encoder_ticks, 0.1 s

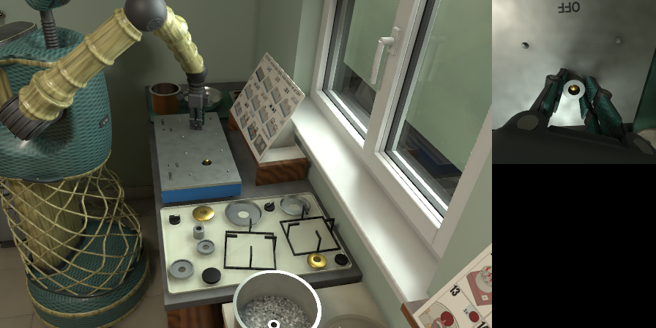R joints 134 -10 58 111 -50 -45 84, 471 257 109, 0 1 -100, -11 99 1, 32. Torso joints 553. Base. Camera 982 -1243 1006, -16 81 -57, 97 23 5
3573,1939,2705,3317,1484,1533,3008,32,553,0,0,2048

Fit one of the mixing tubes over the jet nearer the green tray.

3572,1939,2705,3316,1484,1533,3008,46,553,0,0,2048
